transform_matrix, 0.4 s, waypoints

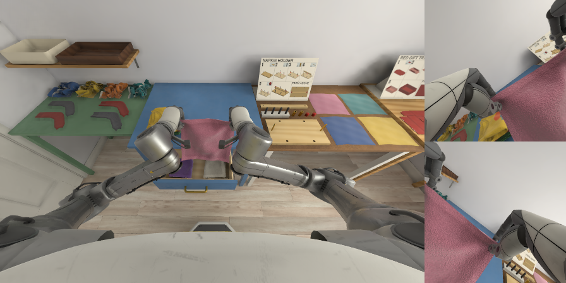R 540 -81 1060, 50 4 -87, 86 8 50, 0, tips 17 42 133, 18 58 134, 7 48 68, -11 47 60. L 541 129 1059, 50 -5 -87, -86 7 -50, 0, tips 17 -43 134, 17 -59 135, 7 -48 67, -11 -47 60. Base. Head 0 54. Camera 119 0 1501, 59 0 -81, 0 -100 0
right matrix: -0.094 0.863 0.496 0.540 0.996 0.084 0.042 -0.081 -0.006 0.498 -0.867 1.060; gripper: 0.000; thumb: 0.017 0.042 0.133; index: 0.018 0.058 0.134; middle: 0.007 0.048 0.068; ring: -0.011 0.047 0.060
left matrix: -0.088 -0.863 0.497 0.541 -0.996 0.074 -0.046 0.129 0.003 -0.500 -0.866 1.059; gripper: 0.000; thumb: 0.017 -0.043 0.134; index: 0.017 -0.059 0.135; middle: 0.007 -0.048 0.067; ring: -0.011 -0.047 0.060
base: 0.000 0.000 0.000
head: 0.001 0.944

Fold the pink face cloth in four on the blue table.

right matrix: -0.094 0.866 0.492 0.544 0.996 0.084 0.043 -0.082 -0.004 0.494 -0.870 1.058; thumb: 0.018 0.055 0.128; index: 0.020 0.044 0.129
left matrix: -0.089 -0.865 0.494 0.545 -0.996 0.075 -0.049 0.130 0.006 -0.497 -0.868 1.057; thumb: 0.019 -0.059 0.128; index: 0.020 -0.043 0.129
base: 0.002 0.000 0.000
